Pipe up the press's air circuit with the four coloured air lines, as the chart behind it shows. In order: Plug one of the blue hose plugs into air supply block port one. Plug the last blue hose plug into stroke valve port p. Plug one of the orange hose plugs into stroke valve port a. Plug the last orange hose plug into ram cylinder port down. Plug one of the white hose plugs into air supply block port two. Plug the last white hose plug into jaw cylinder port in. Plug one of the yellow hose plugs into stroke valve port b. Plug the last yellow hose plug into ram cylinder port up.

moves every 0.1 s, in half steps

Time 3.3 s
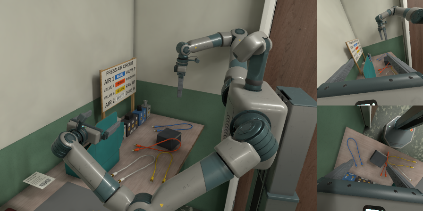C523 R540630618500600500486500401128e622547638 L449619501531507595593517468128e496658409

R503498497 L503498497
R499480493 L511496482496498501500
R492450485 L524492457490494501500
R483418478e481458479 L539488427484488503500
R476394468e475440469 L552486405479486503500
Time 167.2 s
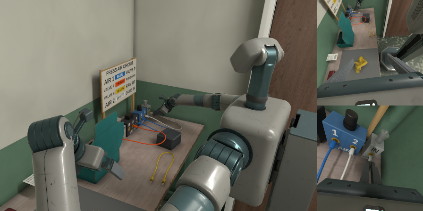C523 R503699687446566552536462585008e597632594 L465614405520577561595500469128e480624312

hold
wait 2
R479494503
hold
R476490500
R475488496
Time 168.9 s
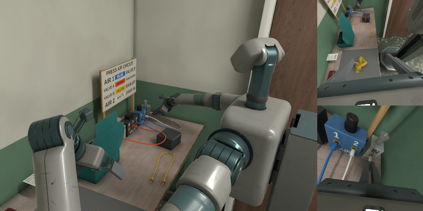C523 R502697686447567552536463585008e598631595 L465614405520577561595500469128e480624312

R487496498501498504500
R500500500501500501520
R506500497500500500500
R513502496
R517498495
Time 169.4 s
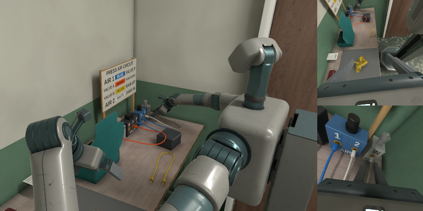C523 R501698686447567552536462585028e598631595 L464615405520577561595500469128e480624312

hold
R507496496
hold
R500498497
hold
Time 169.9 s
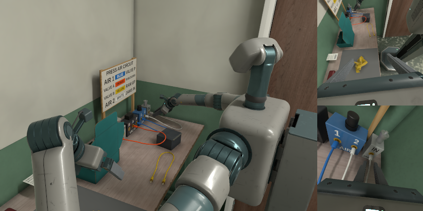C523 R503698686447567552536463585028e601631595 L464615405520577561595500469128e480624312

hold
R514478485500500500503
R523458469
R533438447499496499500
R531428424497490497500
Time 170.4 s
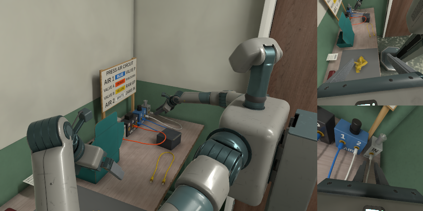C523 R507691680447567551535462586031e609628597 L464615405520577561595500469128e480624312

R522426402493480495500
R508430383489470491500
R493442369485462489500
R479452360485456489500
R469464358486454488500
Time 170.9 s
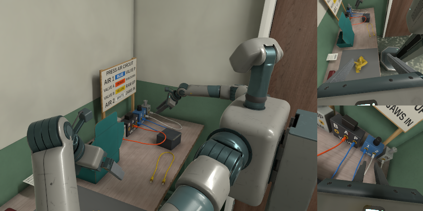C523 R507678654441574533512467594031e624619598 L464615405520577561595500469128e480624312

R464474358488454489500
R460480356488454489500e486486505
R460486353488454489500
R463490354489454491500
R466494351489454494500
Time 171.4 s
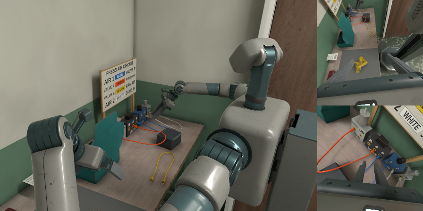C523 R499675624441580508478475594031e623616599 L464615405520577561595500469128e480624312

R471496351489452497500
R477498351489452497500
R481500350487452498500
R487502351487452498500
R494504352486452499500
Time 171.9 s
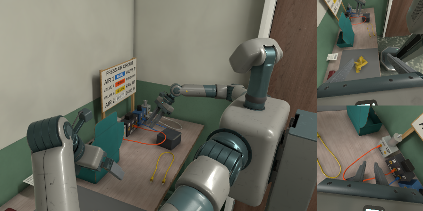C523 R495675592445581481446482582031e618618599 L464615405520577561595500469128e480624312

R499506353486452499500e467512500
R506508354484452501500e469516498
R513510356484452501500
R520512358484452501500
R525514357486454499500
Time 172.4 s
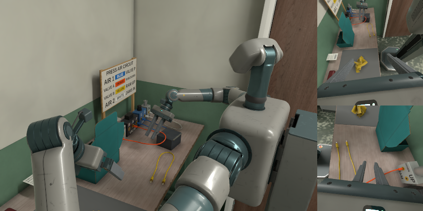C523 R497678561456578455420490560031e613622598 L464615405520577561595500469128e480624312

R529518361490454495500
R533524366493456493500
R532530380495458491500
R530534395496462490500
R526538415498468491500
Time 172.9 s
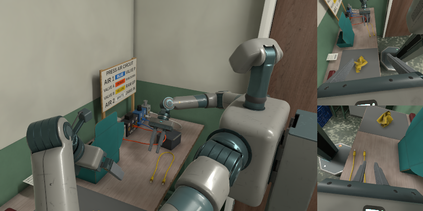C523 R504684534477577441405497532031e603629596 L464615405520577561595500469128e480624312

R521540433499474493500
R515540454499480496500
R509534471
R505522485500494500500
hold
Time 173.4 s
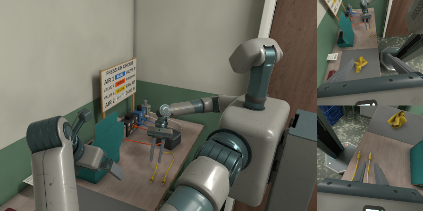C523 R506691526486578438402500522031e596634594 L464615405520577561595500469128e480624312

R503504497500498500500
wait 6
R501498501
hold
hold
R498512480e489504497
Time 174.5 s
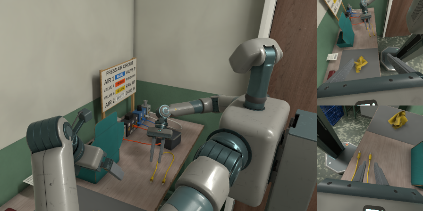C523 R506692525487578438402500521031e596634593 L464615405520576561595500469128e480624312

R492528459
R489542443
R489548443500502500500
R491548451
R495546461
